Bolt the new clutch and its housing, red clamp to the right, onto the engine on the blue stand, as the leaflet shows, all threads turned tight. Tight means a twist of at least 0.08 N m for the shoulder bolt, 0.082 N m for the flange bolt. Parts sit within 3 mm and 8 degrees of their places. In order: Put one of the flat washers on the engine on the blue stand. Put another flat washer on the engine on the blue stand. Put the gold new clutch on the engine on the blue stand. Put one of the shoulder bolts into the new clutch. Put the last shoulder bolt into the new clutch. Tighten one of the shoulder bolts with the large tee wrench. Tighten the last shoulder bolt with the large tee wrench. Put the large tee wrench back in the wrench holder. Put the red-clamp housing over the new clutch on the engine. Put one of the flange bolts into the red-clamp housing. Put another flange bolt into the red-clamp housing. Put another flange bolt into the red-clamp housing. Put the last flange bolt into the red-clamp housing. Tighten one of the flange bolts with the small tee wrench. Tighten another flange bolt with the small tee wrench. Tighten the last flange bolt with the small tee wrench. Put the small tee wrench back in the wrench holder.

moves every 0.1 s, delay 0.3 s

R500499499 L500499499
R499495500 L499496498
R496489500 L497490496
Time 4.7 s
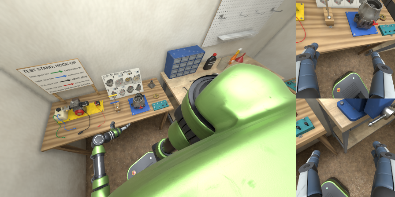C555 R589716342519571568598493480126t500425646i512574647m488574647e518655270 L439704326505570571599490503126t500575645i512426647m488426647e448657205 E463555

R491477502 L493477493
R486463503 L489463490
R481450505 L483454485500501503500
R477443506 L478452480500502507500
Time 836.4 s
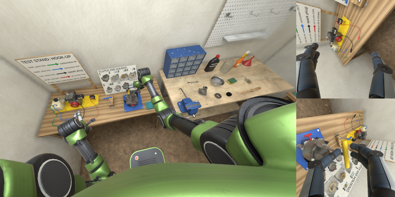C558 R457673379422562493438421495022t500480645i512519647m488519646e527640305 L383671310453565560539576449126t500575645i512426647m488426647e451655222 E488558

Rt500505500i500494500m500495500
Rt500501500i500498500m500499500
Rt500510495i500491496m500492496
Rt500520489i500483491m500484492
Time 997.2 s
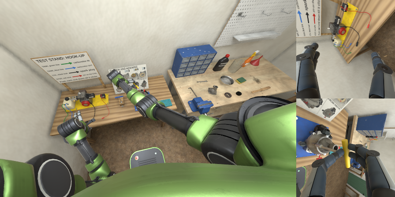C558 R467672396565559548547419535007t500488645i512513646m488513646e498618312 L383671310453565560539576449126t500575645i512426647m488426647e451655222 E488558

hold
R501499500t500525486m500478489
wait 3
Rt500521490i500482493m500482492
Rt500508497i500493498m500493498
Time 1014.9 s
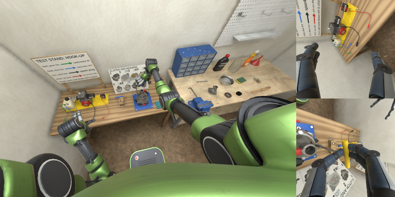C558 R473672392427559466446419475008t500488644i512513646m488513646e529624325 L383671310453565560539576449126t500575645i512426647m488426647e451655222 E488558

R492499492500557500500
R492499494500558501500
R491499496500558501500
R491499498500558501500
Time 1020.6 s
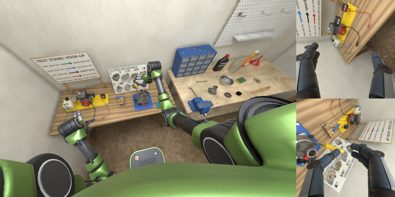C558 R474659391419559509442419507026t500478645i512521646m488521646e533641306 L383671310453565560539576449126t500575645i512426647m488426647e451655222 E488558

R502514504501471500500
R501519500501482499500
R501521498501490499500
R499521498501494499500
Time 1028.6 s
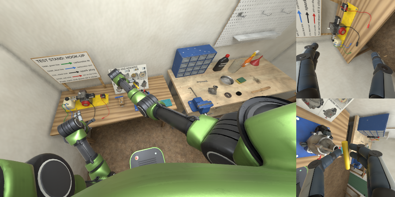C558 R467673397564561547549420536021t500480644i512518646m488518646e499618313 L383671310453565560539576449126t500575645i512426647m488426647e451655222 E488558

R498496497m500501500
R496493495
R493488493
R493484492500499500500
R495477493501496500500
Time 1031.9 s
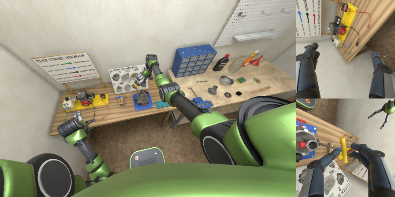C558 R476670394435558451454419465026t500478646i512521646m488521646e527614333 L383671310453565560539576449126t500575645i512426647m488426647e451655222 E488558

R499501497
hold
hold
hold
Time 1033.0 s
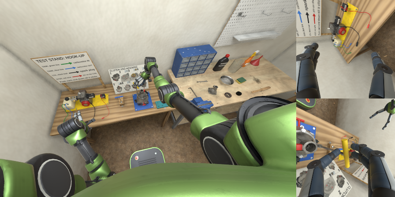C558 R474672393435558451454419464026t500478646i512521646m488521646e527615331 L383671310453565560539576449126t500575645i512426647m488426647e451655222 E488558

R501499499t500505500i500496500m500496500
Rt500505500
Rt500505500i500496500m500496500
Rt500505500i500496500m500496500
Rt500505500m500496500
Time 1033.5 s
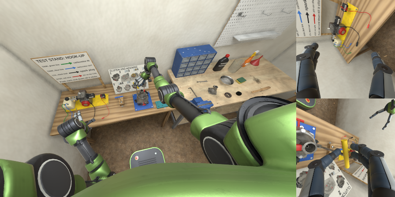C558 R473672393435558451454419464021t500481646i512519646m488519646e527615331 L383671310453565560539576449126t500575645i512426647m488426647e451655222 E488558

Rt500505500i500496500m500496500
Rt500501499i500501500m500501500
Rt500510495i500493497m500493497
Rt500520489i500485493m500484493
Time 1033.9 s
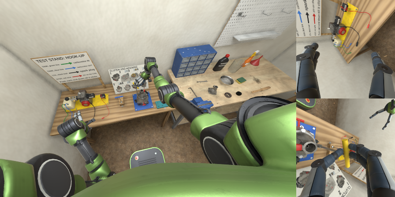C558 R473672393435558451454419464011t500487646i512515646m488515646e527615331 L383671310453565560539576449126t500575645i512426647m488426647e451655222 E488558

R501499498500501500500t500526484i500479490m500478490
R501499497500508499500t500525486i500480491
R500500495500518499500t500523487
R500505492500529499500t500505498i500489496m500488495
R499506491500538499500t500500501i500493498m500492497
R497506490499547499500t500497503i500496499m500495498
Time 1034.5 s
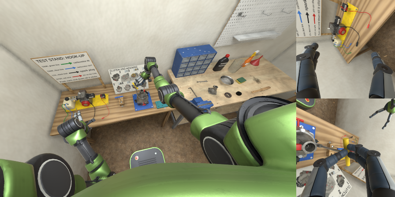C558 R473671393434558453453419465000t500503637i512508643m488508644e527616331 L383671310453565560539576449126t500575645i512426647m488426647e451655222 E488558

R496506491499547500500t500494504i500498500m500498499
R497506493499533500500t500491505i500501500m500501500
R499505496t500489506i500503501m500502501
hold
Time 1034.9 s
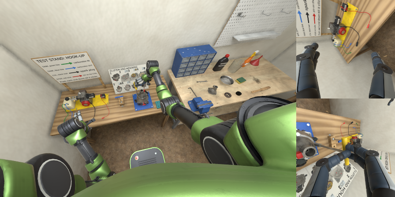C558 R472671393421559482443419486000t500504637i512508644m488508644e531632318 L383671311453565560539576449126t500575645i512426647m488426647e451655223 E488558

Rt500495502
hold
hold
R501501497
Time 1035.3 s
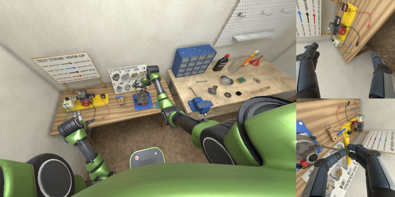C558 R471672392419559505441419503003t500494643i512513645m488514646e533639309 L383671311453565560539576449126t500575645i512426647m488426647e451655223 E488558

hold
hold
hold
R501499499500500500500
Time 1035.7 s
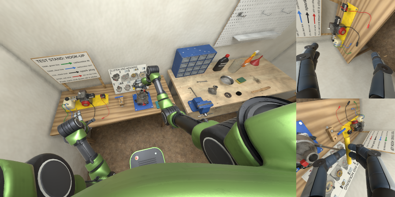C558 R471672391419559505441419503005t500492644i512514646m488514646e533640308 L383671310453565560539576449126t500575645i512426647m488426647e451655222 E488558

hold
R501500499
hold
Ri500499500
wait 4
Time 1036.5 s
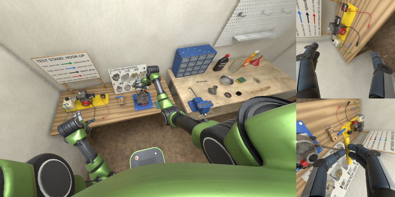C558 R471672391419559505441419503004t500492644i512513646m488514646e533640308 L383671310453565560539576449126t500575645i512426647m488426647e451655222 E488558

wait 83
R502500499
R503500499
R505500500
R506500500
R507500500
R507500500
R505500500
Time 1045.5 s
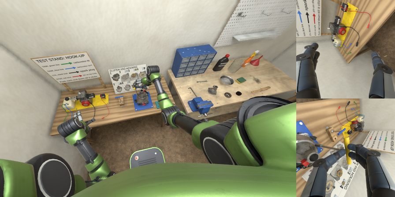C558 R472672391419559505441419503004t500492644i512513646m488514646e533640308 L383671310453565560539576449126t500575645i512426647m488426647e451655222 E488558

R504500500
hold
hold
hold
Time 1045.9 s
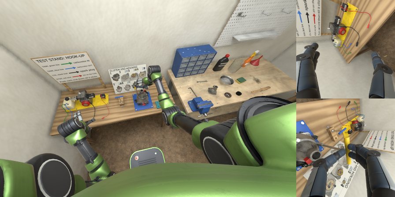C558 R474672392419559505441419503004t500492644i512513646m488513646e534640308 L383671310453565560539576449126t500575645i512426647m488426647e451655222 E488558

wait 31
Rt500496501i500501500m500501500
Rt500489502i500506501m500505501
Rt500487502i500508501m500507501
Rm500507500
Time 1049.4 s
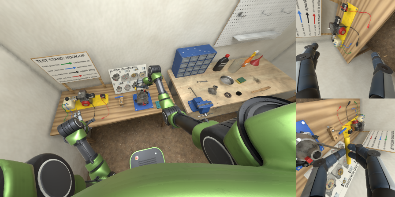C558 R475672392419559505441419503005t500491644i512513646m488513646e534640308 L383671310453565560539576449126t500575645i512426647m488426647e451655222 E488558

Rm500504500
Rt500498500
hold
hold
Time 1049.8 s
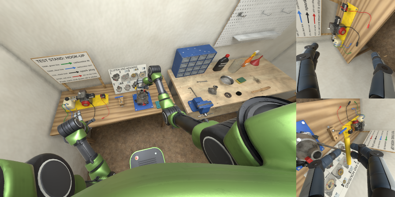C558 R475672392419559505441419503024t500479646i512520647m488520647e534640308 L383671310453565560539576449126t500575645i512426647m488426647e451655222 E488558

hold
hold
hold
hold
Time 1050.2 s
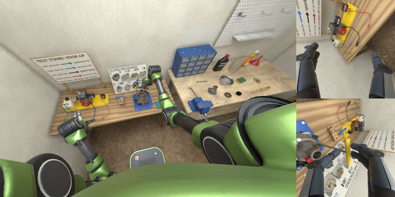C558 R475672392419559505441419503026t500478646i512521647m488521647e534640308 L383671310453565560539576449126t500575645i512426647m488426647e451655222 E488558

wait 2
R499499498
R497499498500499500500
R495499498
R493500498500498500500
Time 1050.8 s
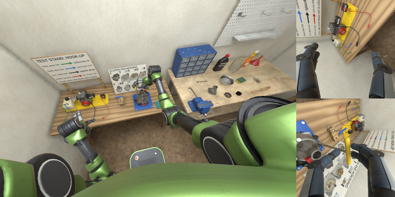C558 R475672392419559505441419503026t500478646i512521647m488521647e534640308 L383671310453565560539576449126t500575645i512426647m488426647e451655222 E488558

R493501498
R494502498
R496501498
hold
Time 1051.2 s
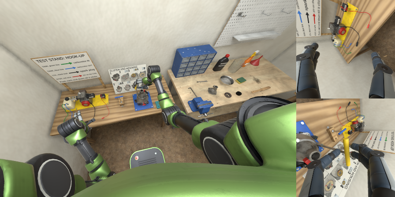C558 R473672391419559504441419502026t500478646i512521647m488521647e533639308 L383671310453565560539576449126t500575645i512426647m488426647e451655222 E488558

hold
hold
R502499499
hold
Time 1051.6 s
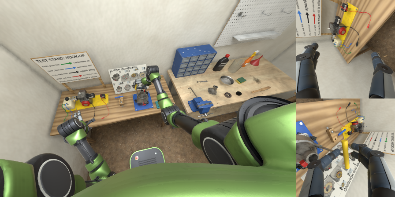C558 R471673391419559503441419502026t500478646i512521647m488521647e533639308 L383671310453565560539576449126t500575645i512426647m488426647e451655222 E488558

R502499499
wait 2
R501499499t500505500i500494500m500495500
hold
Rt500505500i500494500m500495500
Rt500505500i500494500m500495500
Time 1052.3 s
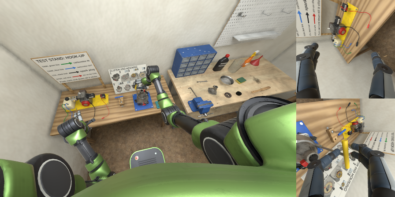C558 R471673391419559503441419502026t500478646i512521647m488521647e533639308 L383671310453565560539576449126t500575645i512426647m488426647e451655222 E488558

Rt500505500i500494500m500495500
Rt500505500i500494500m500495500
Rt500502499i500498499m500499499
Rt500511494i500490495m500492496
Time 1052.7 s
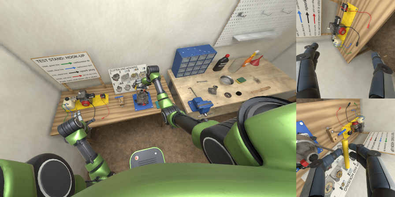C558 R472673391419559503441419502014t500484646i512515647m488515647e533639308 L383671310453565560539576449126t500575645i512426647m488426647e451655222 E488558

Rt500521488i500482491m500484492
Rt500527484i500478489m500479490
R500499498500506500500
R499499497500514500500t500525487
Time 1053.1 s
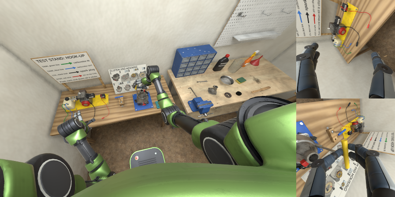C558 R472673391419559503441419502009t500486645i512512647m488513646e533639309 L383671310453565560539576449126t500575645i512426647m488426647e451655222 E488558

R498499496500525500500
R496499496500534501500
R494499495500543501500
R493499496500550500500
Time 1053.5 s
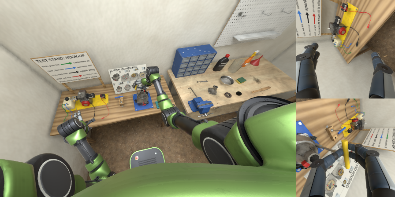C558 R471673391420559511441419508008t500488644i512512646m488512646e533640306 L383671310453565560539576449126t500575645i512426647m488426647e451655222 E488558

R491499497500554500500
R491499499500557500500
R491499501500558500500
R492499502500558500500
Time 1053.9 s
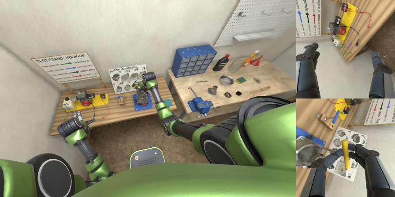C558 R469673391435559548453419535008t500488644i512512646m488512646e533646296 L383671310453565560539576449126t500575645i512426647m488426647e451655222 E488558

R493499504500558500500
R494499504500558500500
R495499505500558500500
R496499506500557500500
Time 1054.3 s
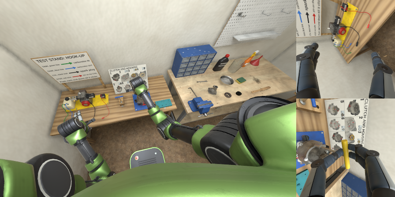C558 R467673393486559579489419558008t500488644i512512646m488512646e524646292 L383671311453565560539576449126t500575645i512426647m488426647e451655223 E488558

R497498506500555500500
R499498506500550500500
R500498505500542501500
R502498503500531501500
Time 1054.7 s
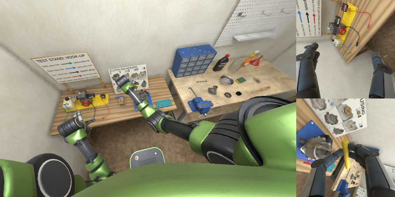C558 R467673396539559571528419552008t500488644i512512646m488512646e509634302 L383671311453565560539576449126t500575645i512426647m488426647e451655222 E488558

R503498501500520501500
hold
hold
hold
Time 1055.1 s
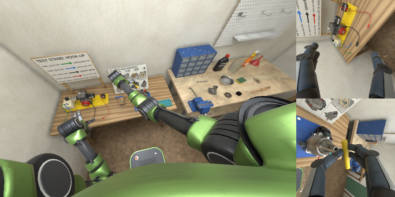C558 R467673396564559549546419537008t500488644i512512646m488512646e499619312 L384671310453565560539576449126t500575645i512426647m488426647e452655222 E488558

R501498499
hold
hold
hold
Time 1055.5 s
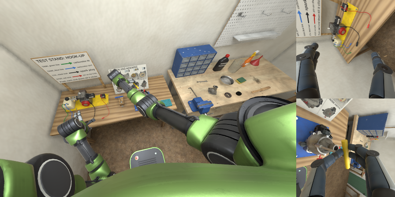C558 R467673397565559547548419535008t500487644i512512646m488512646e498618313 L383671310453565560539576449126t500575645i512426647m488426647e451655222 E488558

hold
R502498499
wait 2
Rt500513494i500489495m500489496
Rt500499500i500499500m500499500
Rt500499500i500501500m500501500
Rt500498500i500503500m500503500
Rt500498500i500504500m500504500
Rt500495500i500508500m500506500
Rt500494500i500506500
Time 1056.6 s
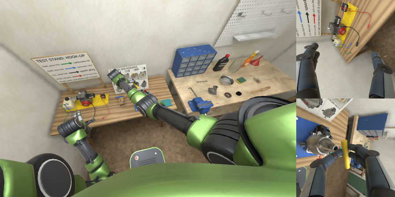C558 R467673397565559547548419535011t500485645i512513647m488513646e498617313 L383671310453565560539576449126t500575645i512426647m488426647e451655222 E488558

Rm500504500
Ri500502500
hold
R500498498t500500501
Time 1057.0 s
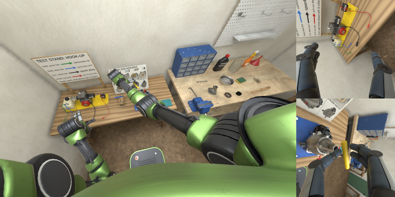C558 R467673397565559547548420535021t500481645i512519647m488519646e498617313 L383671310453565560539576449126t500575645i512426647m488426647e451655222 E488558

R497496496
R495492494
R494488492501499501500
R495481493501498501500
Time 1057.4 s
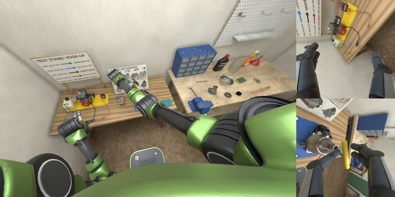C558 R467673397565559547548420535026t500478645i512521647m488521646e498617313 L383671310453565560539576449126t500575645i512426647m488426647e451655222 E488558

R497474494500496500500
R500470495500490500500
R502472493500482499500
R505480491501471499500
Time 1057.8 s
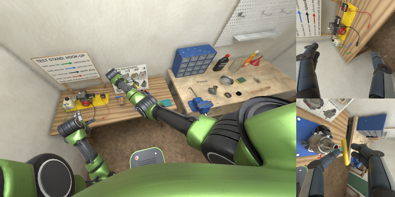C558 R465669395564560548548420535026t500478646i512521647m488521646e498619311 L383671310453565560539576449126t500575645i512426647m488426647e452655222 E488558

R507489489501460499500
R511496487500449499500
R514498487500441499500
R516499488500436499500
